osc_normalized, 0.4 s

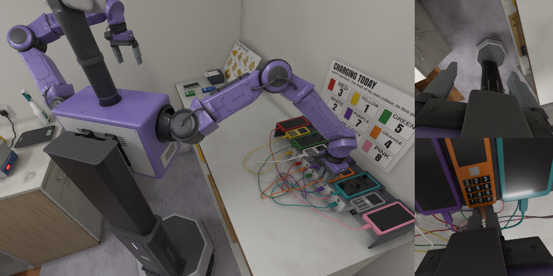R 244 -718 111, 0 0 -100, -81 -59 0, 12. L 387 173 487, 0 0 -100, 0 -100 0, 94. Base. Camera -364 -493 828, 68 30 -67, 33 -94 -9

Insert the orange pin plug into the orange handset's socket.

[-0.001, 0.002, 0.000, 0.004, 0.003, 0.000, 0.49, 0.000, 0.000, 0.000, 0.000, 0.000, 0.000, -1.00, 0.000, 0.000, 0.000]
